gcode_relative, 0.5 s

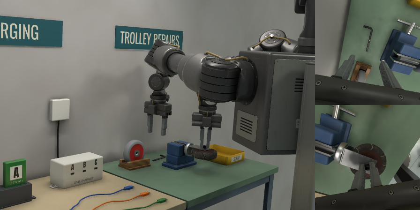R 493 105 965, 0 0 -100, -39 -92 0, 12. L 678 246 977, 1 -1 -100, -81 -59 0, 60. Base. Camera -1016 755 1352, 95 -28 -15, -28 -96 6

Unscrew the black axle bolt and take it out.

T1 G91 G1 X0.1 Y0.4 Z0.0 A0.0 B0.0 C-4.6 S27.1
